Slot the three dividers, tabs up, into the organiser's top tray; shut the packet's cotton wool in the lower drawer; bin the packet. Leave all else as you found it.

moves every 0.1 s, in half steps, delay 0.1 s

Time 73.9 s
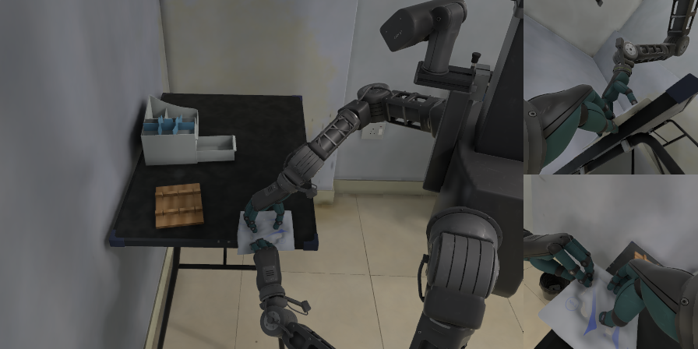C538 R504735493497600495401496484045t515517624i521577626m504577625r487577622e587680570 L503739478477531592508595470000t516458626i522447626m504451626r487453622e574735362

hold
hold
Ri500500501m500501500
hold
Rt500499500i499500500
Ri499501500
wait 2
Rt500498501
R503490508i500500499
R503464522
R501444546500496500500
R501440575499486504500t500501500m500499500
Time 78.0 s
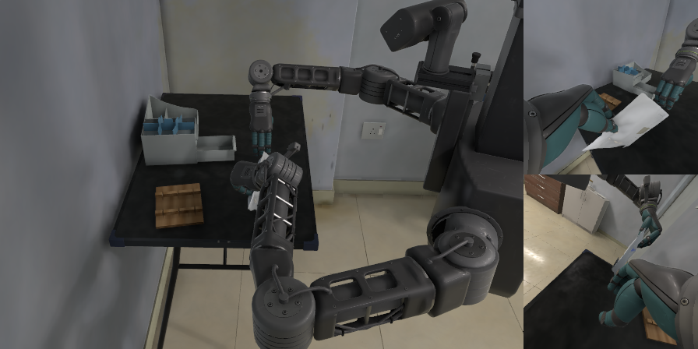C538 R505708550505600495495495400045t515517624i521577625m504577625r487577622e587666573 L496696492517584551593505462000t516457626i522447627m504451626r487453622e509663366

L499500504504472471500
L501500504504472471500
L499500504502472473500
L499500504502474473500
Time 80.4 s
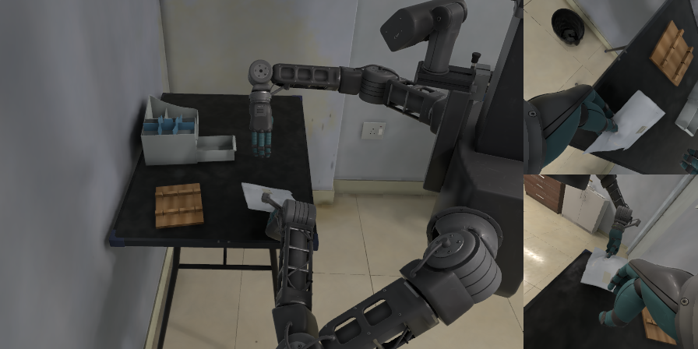C538 R505708550505600495495495400045t515517624i521577625m504577625r487577622e587666573 L514724495506522597533407519000t516457625i522446627m504452626r487453622e523703365

L512524498508488489500e557558502
L506512499
hold
hold
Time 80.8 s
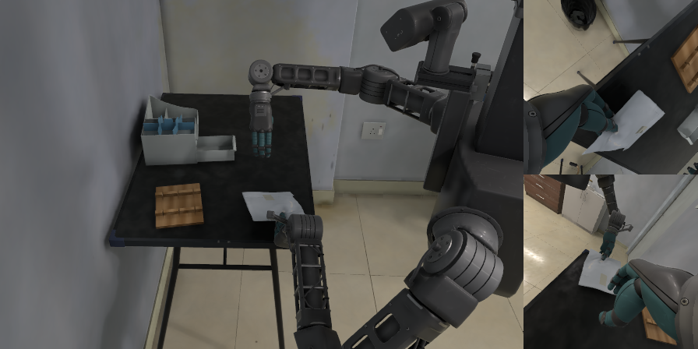C538 R505708550505600495495495400045t515517624i521577625m504577625r487577622e587666573 L517729495499515599523404515000t516457625i522446627m504452626r487453622e535717365

hold
hold
hold
hold
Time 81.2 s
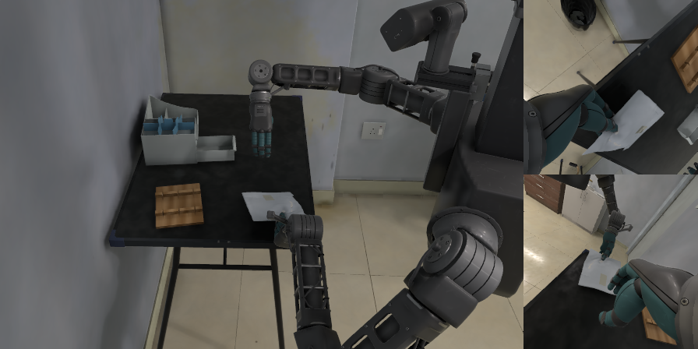C538 R505708550505600495495495400045t515517624i521577625m504577625r487577622e587666573 L516729495499515599523404515000t516457625i522446627m504452626r487453622e535717365

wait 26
R493514479502496500500 L496500501498504498500e499502504
R486528456502492500500 L494502501493506497500e497502510
R478542434504488501500 L490502499490508497500e498504514
R475550427504488501500 L492502499490508499500e498502514
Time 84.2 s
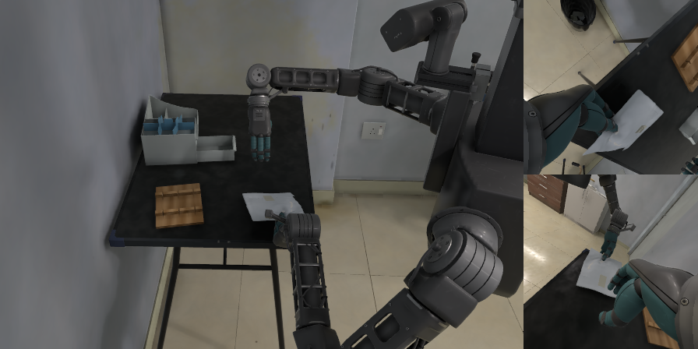C538 R503710546505600496498496400045t515517624i521577625m504577625r487577622e585667572 L516730496501517598522404517000t516457625i522446627m504452626r487453622e535717366

R475554423504488499500 L492504499490508499500e498504514
R475548425504488499500 L494504501492508499500e498504514
R479540436504490501500 L496502501
R485530452502492502500 L498500500
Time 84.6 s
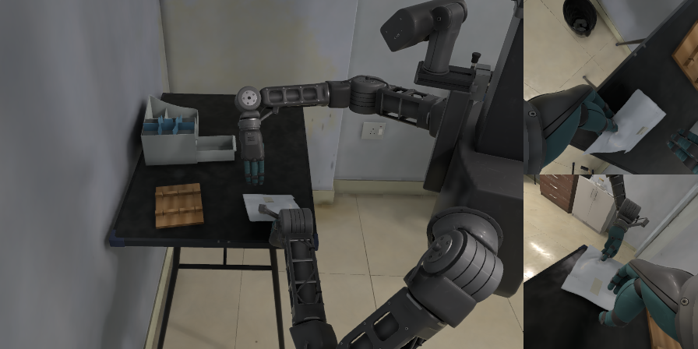C538 R498721530506600499506499400045t515517624i521577625m504577625r487577622e577671565 L515731495507524597523405522000t516457625i522446627m504452626r487453622e534718369

R493516477
R497506492
hold
hold
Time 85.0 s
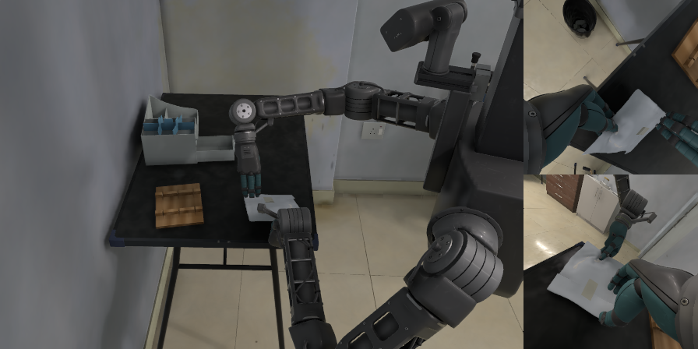C538 R496725524505600500510500400045t515517624i521577625m504577625r487577622e574673561 L514731495508525597523405522000t516457625i522446627m504452626r487453622e534718369

hold
hold
R500510500500504500500
R500520502500508500500
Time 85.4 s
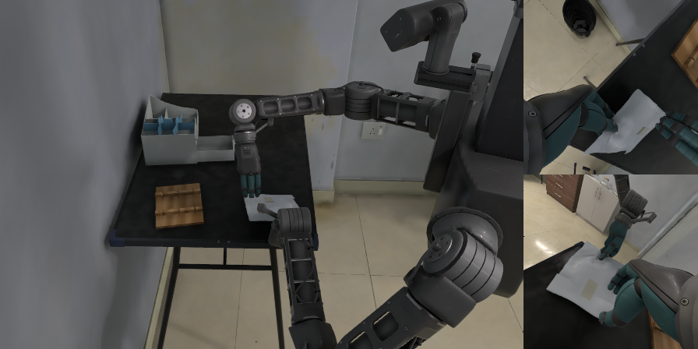C538 R496725524505600500510500400045t515517624i521577625m504577625r487577622e574673561 L514731495508525597523405522000t516457625i522446627m504452626r487453622e534718369

R500532502
R500538500
R500542500
R500538500e499510496
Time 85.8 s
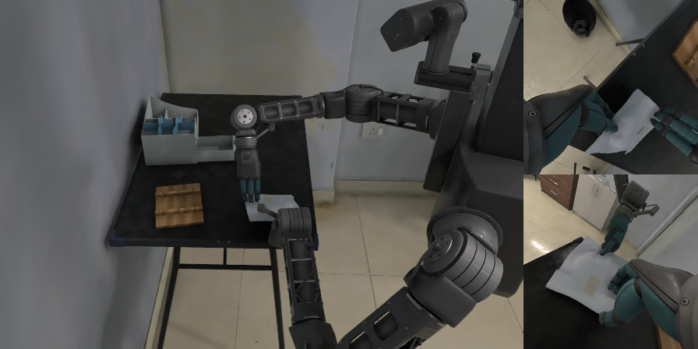C538 R496731524505600500506500400045t515517624i521577625m504577625r487577622e575676561 L515731495508525597523405522000t516457625i522446627m504452626r487453622e534718369

R500524500 Lm502515491
hold
Ri500499500
hold
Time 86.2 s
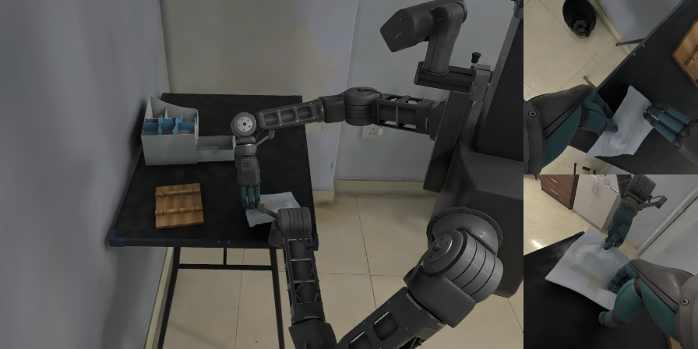C538 R496736524505600500506500400046t515517624i521578625m504577625r487578622e575677561 L514731495508525597523405522000t516457625i522446627m503452626r487453622e534718370

Ri500498501
Rt500505500i500495500m500495500r500495500
R499500504504502501500i500495500
R499500506506500501500i500494500m500495500r500495500
R499500508508500501500t500503500i500495500m500495500r500494500
R499500506506500499500t500503500i500495500m500495500r500494500 L500500500498500500500
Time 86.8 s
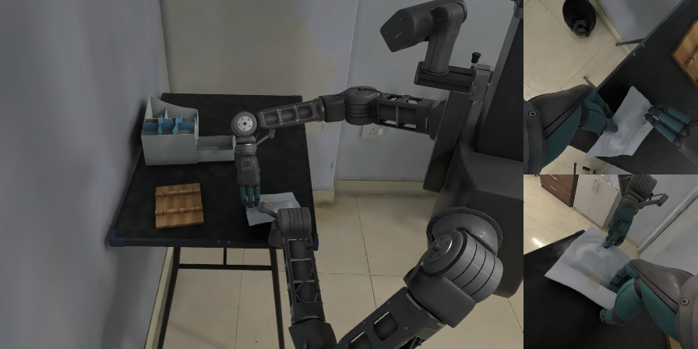C538 R496736525505600503506502400036t515521624i521573626m504572625r487573622e575677561 L514731495508525597523405522000t516457625i522446627m503452626r487453622e534718370

R499500506506500499500t500503500i500494500m500495500r500494500
R501500506506500501500t500503500i500494500m500495500r500494500
R501500506508500501500t500504500i500494500m500495500r500494500 L500500498
R499500506508500501500t500504500i500494500m500495500r500494500
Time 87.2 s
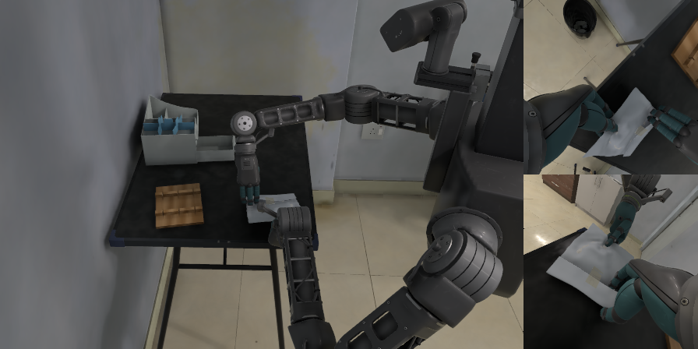C538 R495736526504600507506507400026t515525624i521566626m504566625r487565622e574676561 L514731496508525596523405523000t516457625i522446627m503452626r487453622e534718370

R499498506506498499500t500504500i500494500m500495500r500494500
R499498506506500499500t500504500i500494500m500495500r500494500
R499500506506500501500t500504500i500493500m500495500r500494500
R499500506506500501500t500504500i500493500m500494500r500494500
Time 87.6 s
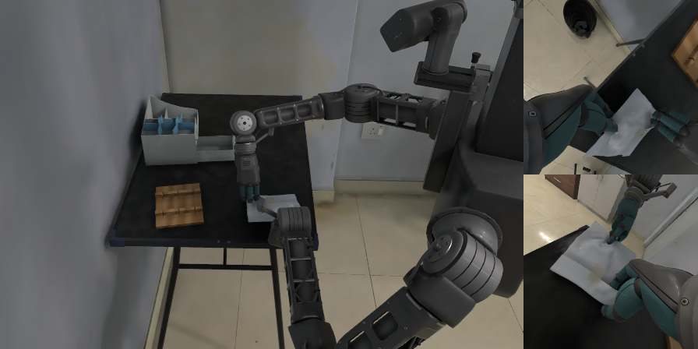C538 R495735528505599512506512401015t515529624i521559626m504560626r487557622e574675561 L514731495508525596523405523000t516457625i522446627m503452626r487453622e534718370

R499500508t500504500i500493499m500494499r500494500
R499500506t500504500i500492499m500494500r500494499
Rt499505500i500493498m500494499r500494499
R500502500t499505500i500494498m500494499
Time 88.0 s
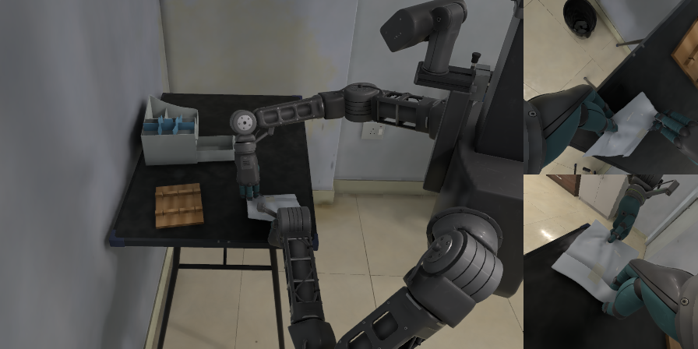C538 R495735529504599514506514401004t516534624i521552626m504555626r487550622e574674561 L514731495508525596523405523000t516457625i522446627m503452626r487453622e534718370

Rt500505500
Rt500505500m500499499
Rt500506500m500499499
Rt500507500i499496499
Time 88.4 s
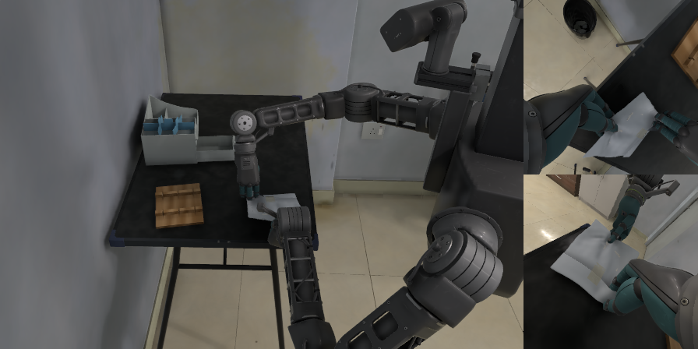C538 R495735528504599514507514401000t515538625i522551626m504554626r487547621e574674561 L514731496508525596523405523000t516457625i522446627m503452626r487453622e534718370

Ri499499500
Rt502520492i498489496m500492497
Rt505536481i497478490m501486494
Rt507546470i497471484m502482491
R499500506492502501500
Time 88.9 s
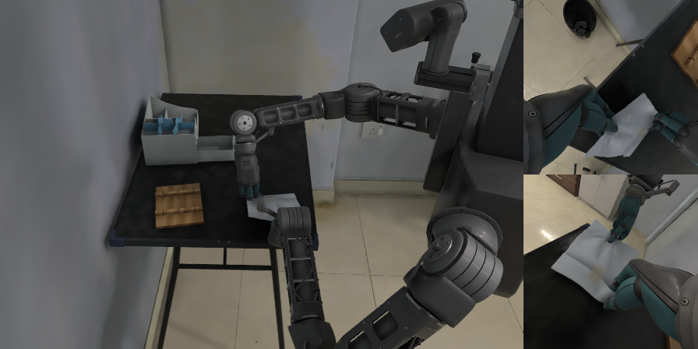C538 R495735528504599514507514401000t515541625i521552626m504554627r487547621e574674561 L514731495508525596523405523000t516457625i522446627m503452626r487453622e534718370

R499498510484504500500t507544472i496471484
R500496516476506499500
R501494518470508500500
R503494520467510499500i496470484
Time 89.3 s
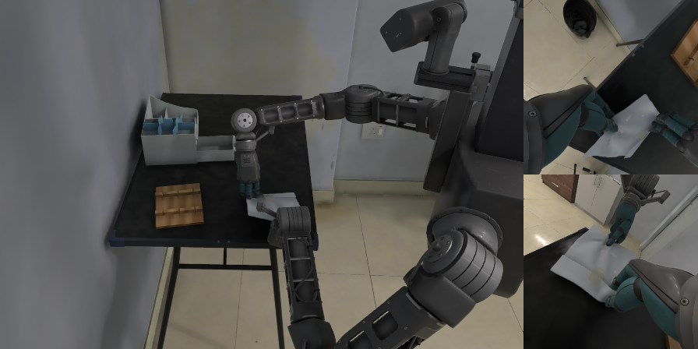C538 R495735529505600504505503400000t514544624i522553626m501552626r487547621e575676562 L514731496507525596523405523000t516457625i522446627m503452626r487453622e534718370

R503494520467510499500
R501496520468510501500
R501496518470508500500 L503500495
R501496518474508500500e502508500
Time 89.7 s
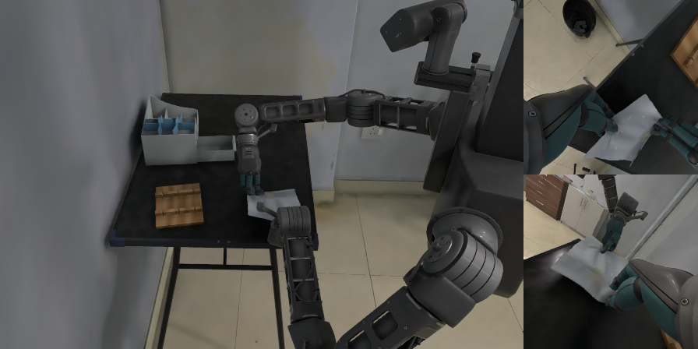C538 R496733531505598480499480402000t513545624i522553626m501552626r487547621e578681562 L514731496507525596523405523000t516457625i522446627m503453626r487453622e534718370

R500496514480506499500e502504498
R498496512
R497498510496502501500
R497498508
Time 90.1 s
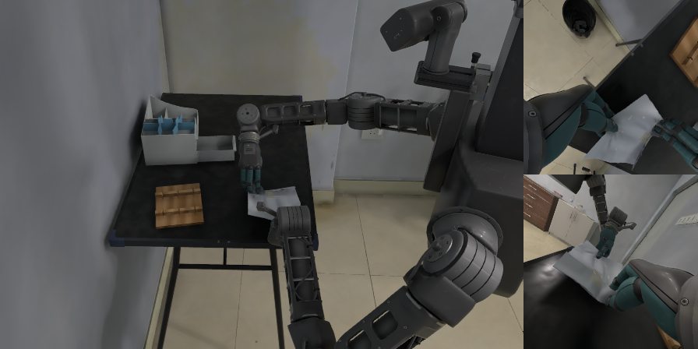C538 R497733532504594466496466406000t513545624i522553626m501552626r487547621e578683562 L514730496507525597523405523000t516457625i522446627m503453626r487453622e534717370

hold
hold
R497498510492504499500
R498498514482504501500
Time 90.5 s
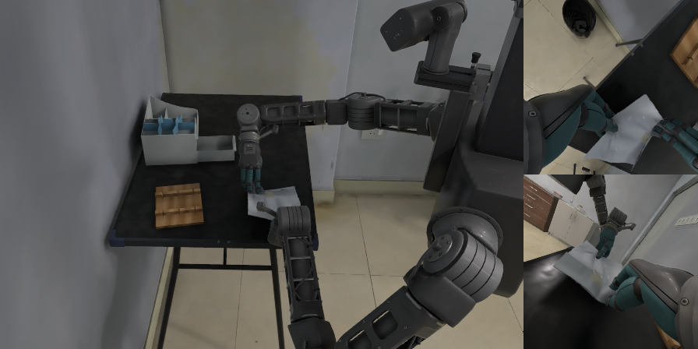C538 R497732532504594465496465406000t513545624i522553626m501552626r487547621e578683562 L514730496507525597523405523000t516457625i522446627m503453626r487453622e534717370

R501498518474506502500
R501498518468506503500
R499496520466506501500
R499498520468506501500
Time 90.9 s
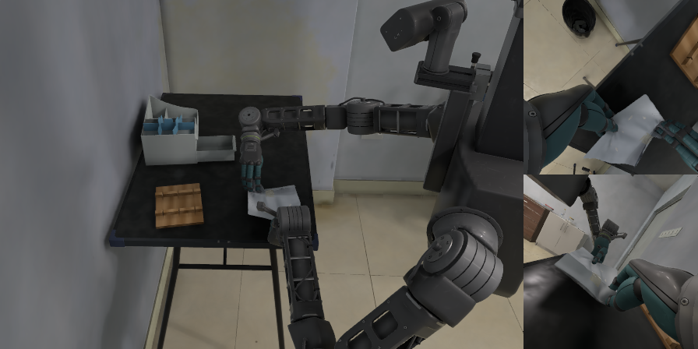C538 R497732533502585448494448415000t513545624i522554627m501552626r487547621e578686560 L514730496507525597523405523000t516457625i522446627m503453626r487453622e534717371

R499496518474506500500
R501496518480506501500i496469484
R500496514488504500500
hold
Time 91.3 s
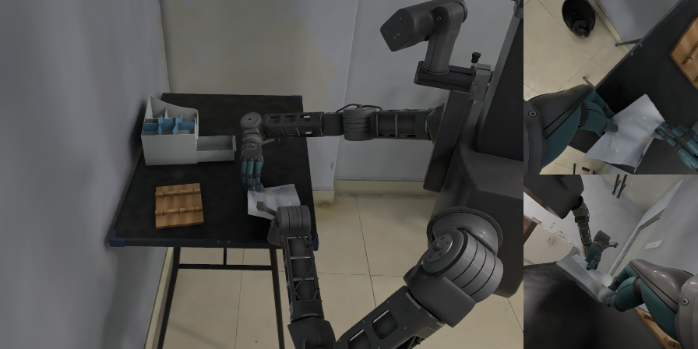C538 R497732534500575434492434425000t513545624i522554627m501552626r487547621e575689555 L514730497507525597523405523000t516457625i522446627m503453626r487453622e534718371

hold
hold
R499494518494502501500
R499494524488504502500
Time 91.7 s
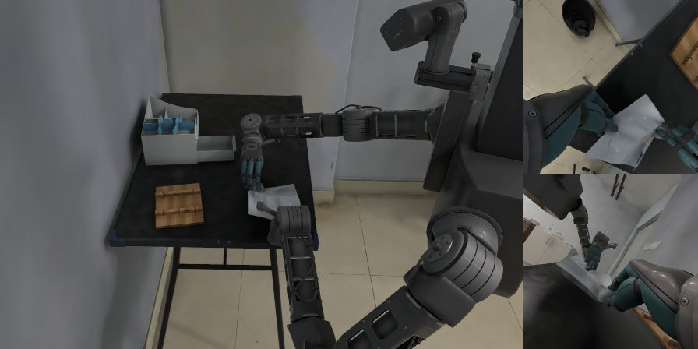C538 R497732534500574433492433426000t513545624i522554627m501552626r487547621e574689554 L514730496507525597523405523000t516457625i522446627m503453626r487453622e534717371

R500492526486506502500
R502492526486506502500m504484491e462480459
R503492520e467482464
Rt508541473e484488484
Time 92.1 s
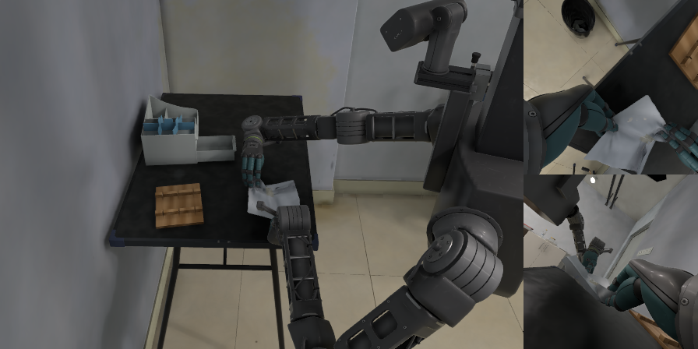C538 R497731536498567426492426433000t514545624i522554627m503554627r487547621e568688548 L514730497507525597523405522000t517456625i522445627m503453626r487453622e534718371

Rm502482490
hold
hold
R502496512 L504502485e511506490
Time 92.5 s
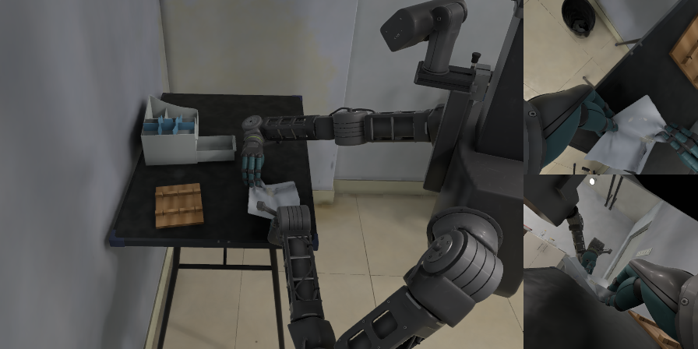C538 R497731536498567426492426433000t514546624i522554627m504554627r487547621e566687545 L514730497507525597523405522000t517456625i522445627m503453626r487453622e534718371

L506504483e517510490
L509504480e519512489
L509504480e518512487
hold
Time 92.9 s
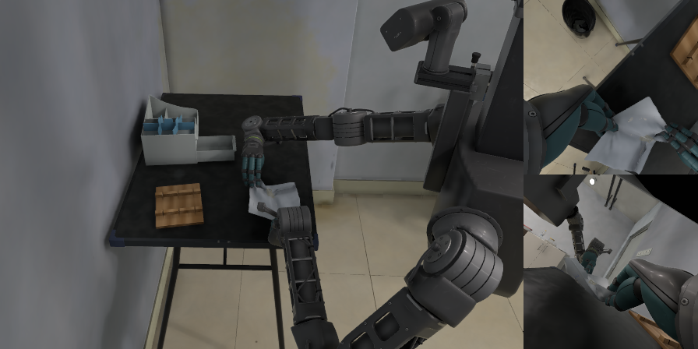C538 R497731536498567426492426434000t514546624i522554627m504555628r487547621e565686544 L514730496507525597523405522000t517456625i523445627m503454625r487453622e536719371

hold
hold
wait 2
R504484512492504499500e513508520 L507492481
R505474509482504501500e525514531 L509482478
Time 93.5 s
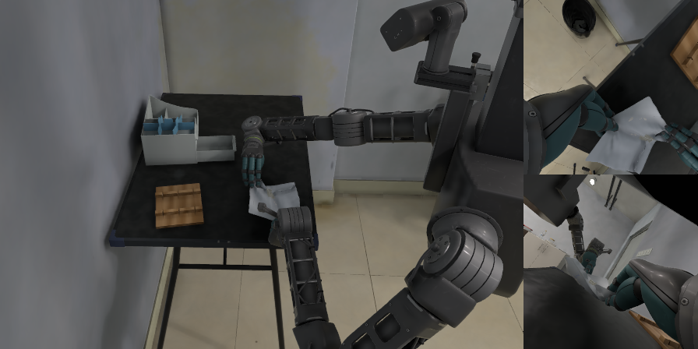C538 R497731536498567426492426433000t514546624i522554627m504555628r487547621e565686544 L514730496507524597523405522000t518456625i523445627m503455625r487453622e537720371

R506470511478504501500e524512523 L511476478
R506470511480504503500e500502500 L511476478
R503470510478504501500e500502498 L509476477
R503472508478504501500e513512508 L508474475
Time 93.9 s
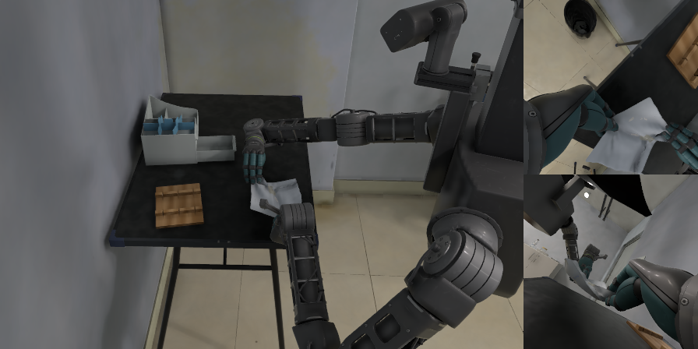C538 R498726535497556417492418444000t514546624i522554627m504555628r487547621e568689547 L516726494507524597523405522000t518456625i523445627m503455625r487453622e536720370

R507472509478504501500e525524519 L511476476
R508470511480504501500e525522517 L513476480
R506480515486504502500e516512512 L510486482
R502488516e505500505
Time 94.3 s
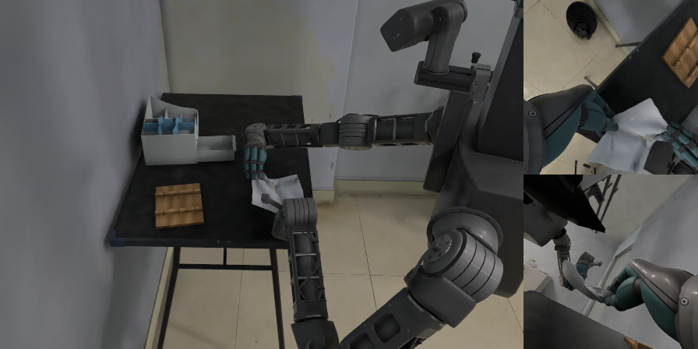C538 R499721533496543410492410457000t514546624i522554627m504554628r487547621e572694548 L517720492507525597523405522000t518456625i523445627m503455625r487453622e535718370

Re498494502
hold
hold
hold
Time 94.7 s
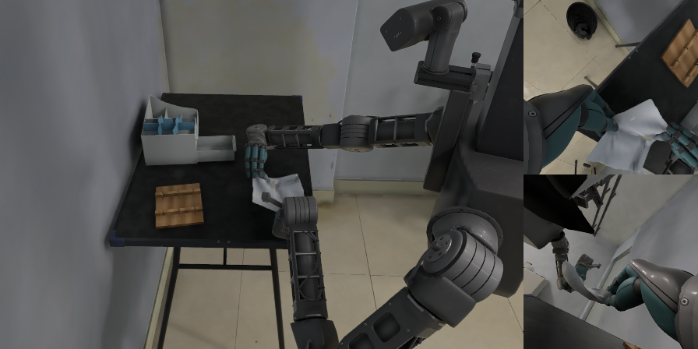C538 R499720533496541409493409459000t514546624i522554627m504554627r487547621e572694549 L517719492507525597523405522000t518456625i523445627m503455625r487453622e535718370

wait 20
R498494516506502499500t507538476i496470485m501483490
R497494519512502498500t506535480i496472487m501484491
R497492521514502498500t506532483i496474488m501485492
R497492523514504500500t505530485i497475489m502486493
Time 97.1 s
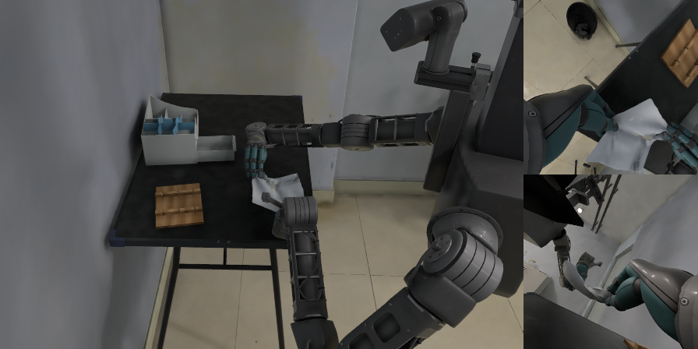C538 R499720533497546411492411455000t514546624i522555627m502554627r487547621e573694549 L516719492507525597523405522000t518456625i523445627m503455625r487453622e535718370

Rt505528485i496476489m503487493
R499494520504504499500t505527487i496476490
Rt505526487i497477490
R499494518
